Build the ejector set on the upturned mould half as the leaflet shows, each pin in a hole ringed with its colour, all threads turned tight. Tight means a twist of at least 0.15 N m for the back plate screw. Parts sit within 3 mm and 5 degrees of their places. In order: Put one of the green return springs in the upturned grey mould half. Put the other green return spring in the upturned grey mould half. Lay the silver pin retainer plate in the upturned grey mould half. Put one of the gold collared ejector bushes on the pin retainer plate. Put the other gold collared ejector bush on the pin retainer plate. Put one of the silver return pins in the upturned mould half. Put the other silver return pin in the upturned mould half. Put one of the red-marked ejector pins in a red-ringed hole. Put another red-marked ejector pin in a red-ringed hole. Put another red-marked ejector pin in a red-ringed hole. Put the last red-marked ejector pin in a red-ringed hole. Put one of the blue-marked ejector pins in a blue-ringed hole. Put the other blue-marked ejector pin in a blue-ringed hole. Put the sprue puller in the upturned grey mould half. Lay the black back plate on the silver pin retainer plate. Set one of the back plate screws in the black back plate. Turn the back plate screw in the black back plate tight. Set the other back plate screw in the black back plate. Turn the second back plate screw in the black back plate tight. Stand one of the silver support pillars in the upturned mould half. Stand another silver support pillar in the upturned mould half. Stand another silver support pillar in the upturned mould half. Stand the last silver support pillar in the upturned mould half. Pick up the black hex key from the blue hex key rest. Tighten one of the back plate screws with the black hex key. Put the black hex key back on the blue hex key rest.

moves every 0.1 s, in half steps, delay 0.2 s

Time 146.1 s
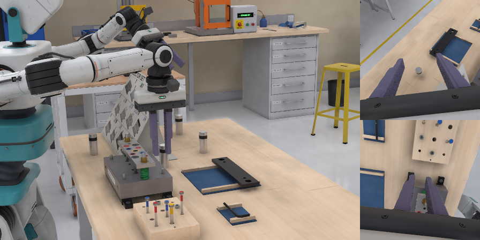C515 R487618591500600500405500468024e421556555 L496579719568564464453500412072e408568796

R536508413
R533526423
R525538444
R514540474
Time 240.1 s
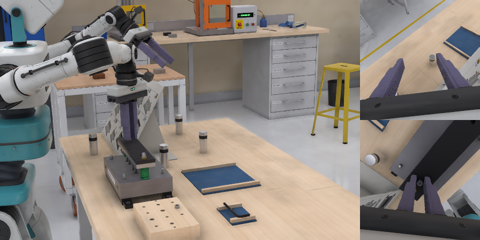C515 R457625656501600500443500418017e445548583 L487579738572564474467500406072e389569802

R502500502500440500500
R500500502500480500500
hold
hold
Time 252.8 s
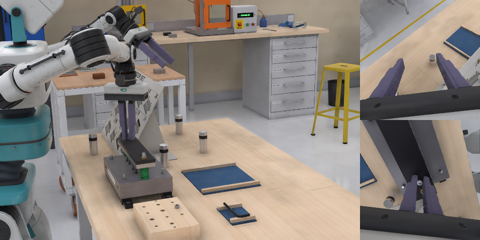C515 R456625656500600499405500532013e443542584 L487579739572564474467500406072e389569802

R498500502500562500500
hold
R500498500500504500500
hold
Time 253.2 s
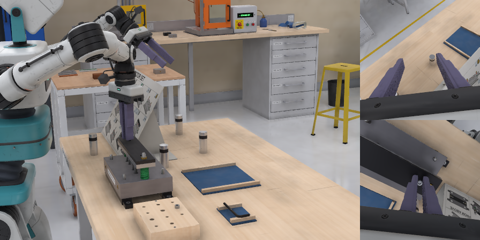C515 R455625656499600499438500578011e442539585 L487579739572564474467500406072e389569802

R500498500500502500510
R500498500500502500506
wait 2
R498496502
R498478500e492484498
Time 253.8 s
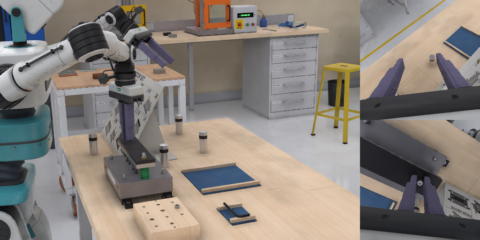C515 R455625656499600499439500579017e442539585 L487579738572564474467500406072e389569802

R500456498502498500500
R500440486500494500500
R499436468500488500503
R501456438500478500500
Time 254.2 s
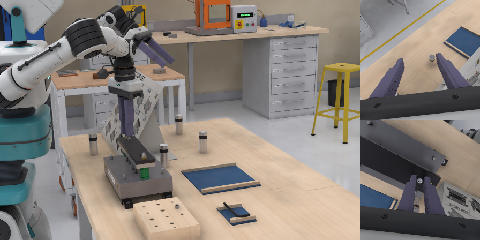C515 R455620656500600500438500579017e440536584 L487579739572564474467500406072e389568802

R502484412500470500505
R502498400500466500500
R502500398498464500500e451534421
R506502402498464500500e449534431
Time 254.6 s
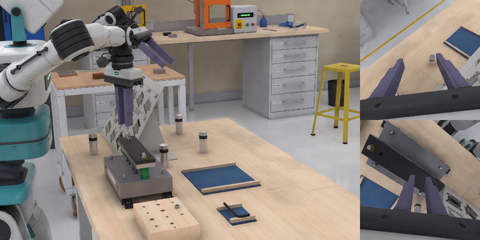C515 R455610643500600500427500568022e433538571 L487579739572564474467500406072e389568802

R512506406498466500503
R520512410498466500500
R526516414498464500500
R535520419498464500500
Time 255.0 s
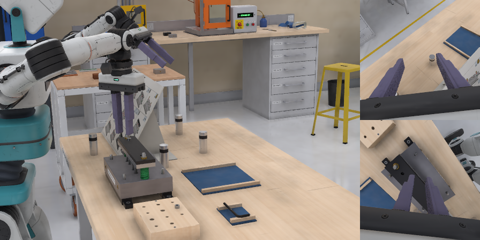C515 R457611621500600500411500546025e422547554 L487579739572564474467500406072e389569802

R543524425498466500500
R551530431498464500500
R559534433498464500500e498512496
R565536437500464500500e506506502
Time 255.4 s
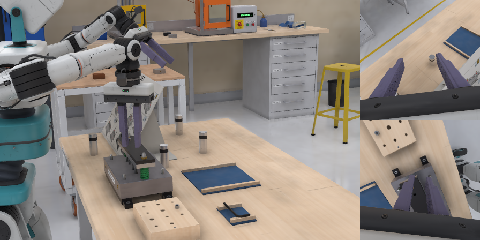C515 R465615603500600500402500521025e415556547 L487579739572564474467500406072e389569802

R569538441500464498500e516506508
R571540443498464498500
R569542443498466498500
R561550451500470498500
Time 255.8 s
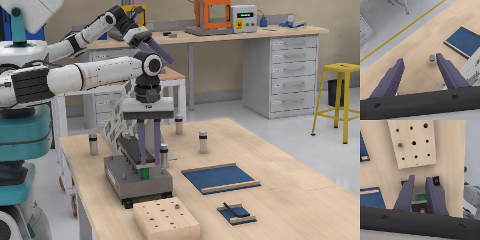C515 R481624587499600500401499490025e418559548 L487579738573564474467500406072e389568802

R551556461500476498500
R532552477500484498500
R512542494
R504522500
